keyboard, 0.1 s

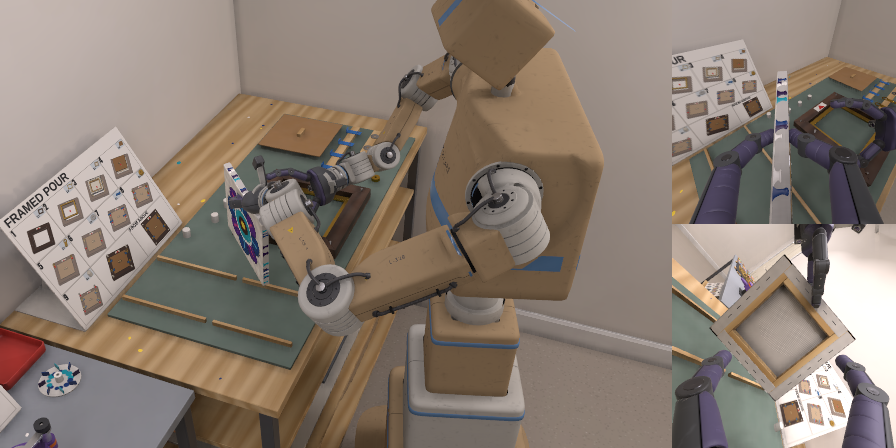R -119 949 1313, -76 0 -65, -36 -83 42, 122, tips 0 -70 146, 0 69 146. L -186 866 1222, -44 48 76, 86 -1 51, 9, tips 0 11 144, 0 -15 146. Base. Camera 1937, 0 61 79, 100 -1 0

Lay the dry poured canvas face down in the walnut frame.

R> a2 f2 s3 x1 L> a1 w1 i1 l1 x9
